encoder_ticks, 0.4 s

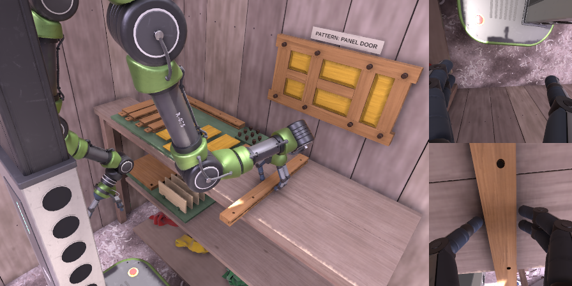R joints 17 12 87 38 -108 82, 518 -290 877, -1 -3 -100, 2 -100 3, 51, tips 0 -35 145, 12 34 146, -12 34 146. L joints 0 -20 68 0 -98 0, 110 220 619, -17 0 -98, -98 0 17, 126, tips 0 75 145, 12 -74 147, -12 -74 147. Torso joints 706. Base. Camera -246 -707 1574, 62 57 -54, 70 -71 5
2240,2183,3036,2485,819,2976,51,0,-35,145,12,34,146,-12,34,146,2044,1820,2824,2050,931,2051,126,0,75,145,12,-74,147,-12,-74,147,706,0,0,2048

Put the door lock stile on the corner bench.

2240,2182,3020,2481,833,2964,51,0,-35,146,12,33,146,-12,33,146,2045,1821,2824,2050,931,2051,126,0,75,145,12,-74,147,-12,-74,147,706,0,0,2048
